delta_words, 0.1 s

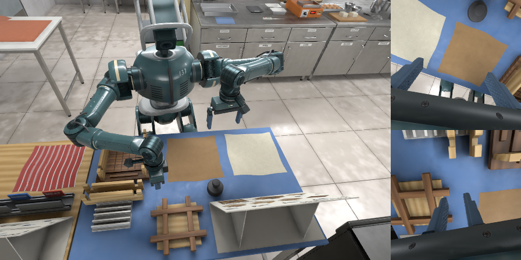R -116 738 419, -1 100 -1, -29 0 96, 28. L 135 580 596, 0 100 0, -96 0 -30, 110. Base. Camera 862, 3 72 69, 100 -4 0

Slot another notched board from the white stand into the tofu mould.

R right 0 L right 0 B502491482
